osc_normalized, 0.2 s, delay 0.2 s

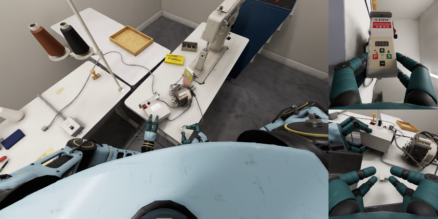R 261 -164 72, 79 47 -40, 58 -79 21, 24, tips 19 -20 109, 19 20 109, -19 20 132, -19 -22 131. L 365 -5 68, 93 -38 6, -6 -1 100, 49, tips 19 29 131, 19 -36 131, -19 -35 131, -19 29 131. Base. Head -12 65. Camera 113 -14 715, 42 -9 -90, -21 -98 0

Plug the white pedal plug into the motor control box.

[0.032, 0.015, -0.054, -0.028, -0.006, -0.014, 0.58, 0.000, 0.000, 0.000, 0.000, 0.000, 0.000, 0.000, 0.000, 0.000, 0.000, 0.000, 0.000, 0.000, 0.000, 0.000, 0.000, 0.000, 0.000, 0.40, 0.000, 0.000, 0.000, 0.000, 0.000, 0.000, 0.000, 0.000, 0.000, 0.000, 0.000, 0.000, 0.000, 0.000, 0.000, 0.000, 0.000]
